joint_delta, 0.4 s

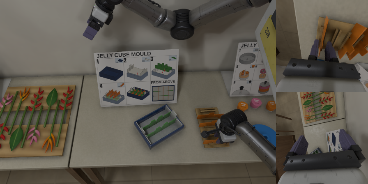R joints 43 11 -16 90 26 -90 14, 672 -174 459, 57 24 -78, 17 -97 -17, 94. L joints -24 14 -54 106 -11 -81 67, 80 37 68, 0 0 -100, 19 -98 0, 22. Torso joints 636. Base. Camera 383 464 960, 10 -58 -81, -99 -14 -2

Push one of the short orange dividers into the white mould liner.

L501500501492500509501478 B500500500
